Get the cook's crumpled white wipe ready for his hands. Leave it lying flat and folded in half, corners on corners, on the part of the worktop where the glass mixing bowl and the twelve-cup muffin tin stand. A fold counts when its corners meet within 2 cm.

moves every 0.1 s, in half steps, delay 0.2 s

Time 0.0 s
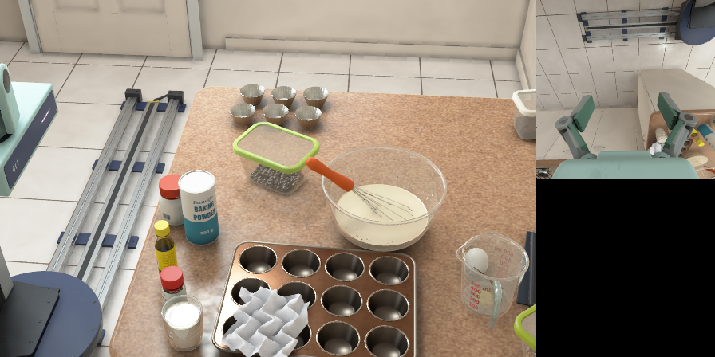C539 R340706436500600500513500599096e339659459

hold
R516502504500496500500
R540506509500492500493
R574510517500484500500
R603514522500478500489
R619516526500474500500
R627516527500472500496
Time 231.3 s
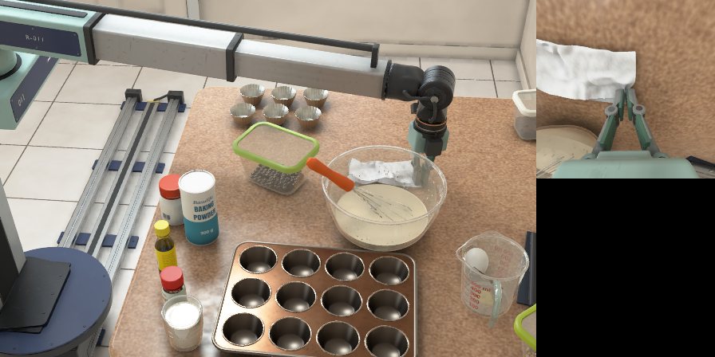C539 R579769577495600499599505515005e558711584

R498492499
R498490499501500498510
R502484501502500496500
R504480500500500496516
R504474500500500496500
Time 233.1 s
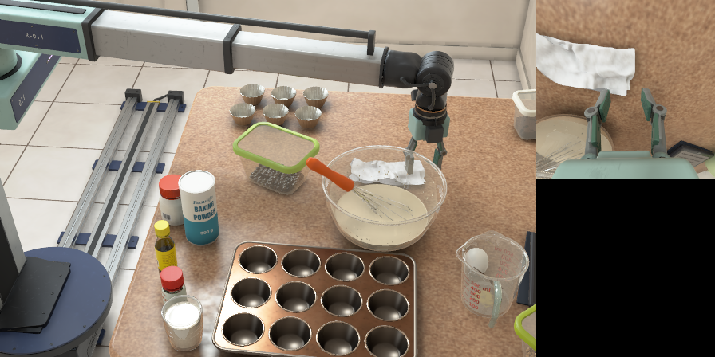C539 R580759577500600500599500515050e556703584

R478414554500506500500
R467418571500512500528
R457424582500516500500
R455430587500516500519
R454434584500516500500
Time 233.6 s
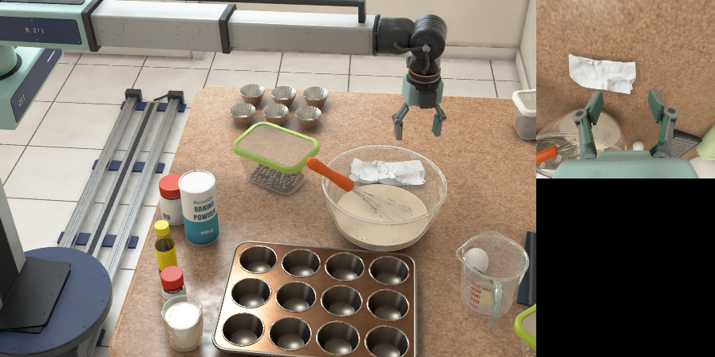C539 R575743587500600500599500511079e552689592

R458438580500516500508
R465450565500514500500
R474462547
R486478529502504501500
R494492513502502501500
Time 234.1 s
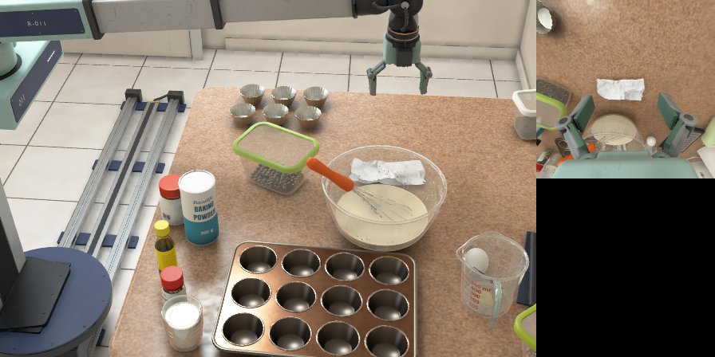C539 R566729604500600500600500499096e542677608

hold
R500500500
hold
hold
hold
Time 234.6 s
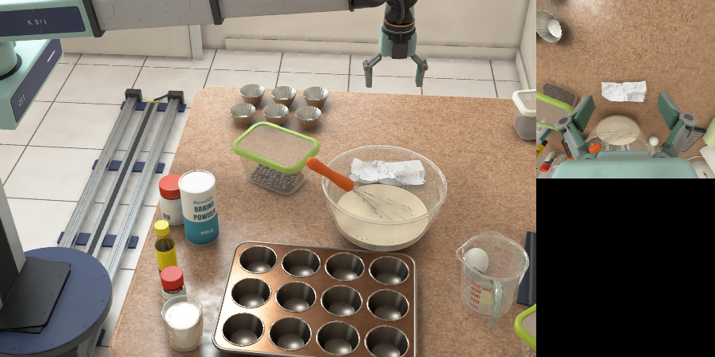C539 R565728607500600500600500498096e541674611

hold
hold
hold
hold
hold
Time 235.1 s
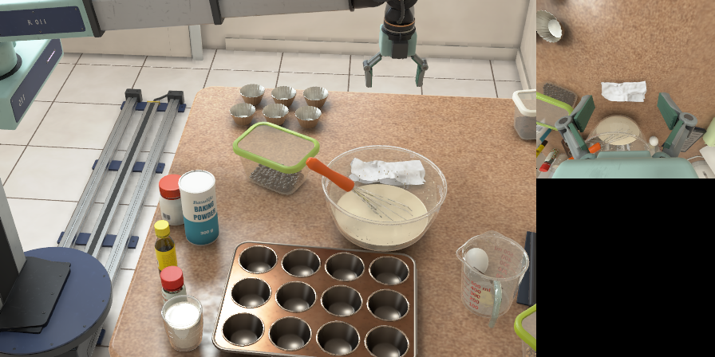C539 R565728607500600500600500498096e541674611

done
